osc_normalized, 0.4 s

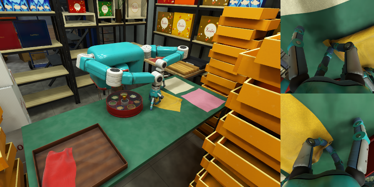R 432 78 8, 0 0 -100, -83 -56 0, 0, tips 0 -10 118, 79 0 120, 0 2 113, -82 0 119. L 305 231 32, -1 1 -100, 85 53 0, 0, tips 0 22 122, 75 0 122, 0 13 118, -83 0 119. Base. Camera 1097 -560 648, -68 52 -52, 59 81 4

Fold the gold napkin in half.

[0.000, 0.000, 0.000, 0.000, 0.000, 0.000, 1.00, 0.000, 0.040, -0.015, -0.008, 0.000, 0.003, 0.000, -0.031, -0.022, 0.023, 0.000, 0.016, 0.000, 0.000, 0.000, 0.000, 0.000, 0.000, 1.00, 0.000, 0.000, 0.000, 0.000, 0.000, 0.000, 0.000, 0.000, 0.000, 0.000, 0.000, 0.000, 0.000, 0.000, 0.000]
